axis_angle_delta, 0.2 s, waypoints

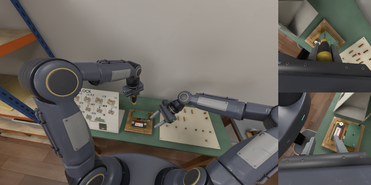R 346 -38 1016, -31 64 -70, 90 44 0, 52. L 449 103 1077, 0 1 -100, 64 -77 -1, 31. Base. Camera 50 10 1590, 66 10 -74, 14 -99 0

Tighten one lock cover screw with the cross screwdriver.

right position: 0.0 0.0 0.0
left position: 0.0 0.1 -0.6; rotation: 0.00 0.02 -1.00 28.0; gripper: 0.0
base: 0.0 0.0 0.0
